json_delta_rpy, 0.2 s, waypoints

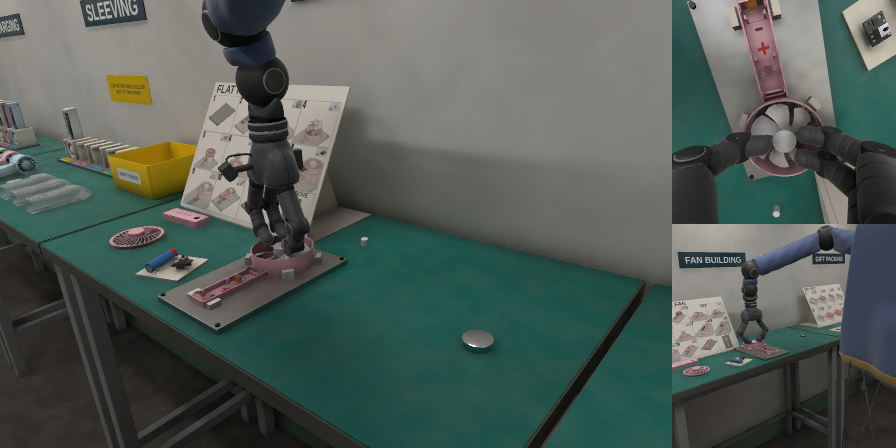R 716 253 43, 0 0 -100, 8 100 0, 26, tips 0 -25 158, 15 23 160, -15 23 160. Base. Camera 359 -445 376, 52 78 -36, 81 -58 -7

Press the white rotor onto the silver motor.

{"arm": {"position": {"x": 0.1, "y": -0.6, "z": 4.3}, "grip": 0.16, "thumb": {"thumb_x": 0.0, "thumb_y": 3.1, "thumb_z": 0.0}, "index": {"index_x": 0.0, "index_y": -1.9, "index_z": 0.0}, "middle": {"middle_x": 0.0, "middle_y": -1.9, "middle_z": 0.0}}, "base": {"forward": -0.1, "left": -0.1, "turn_left": 0.0}}
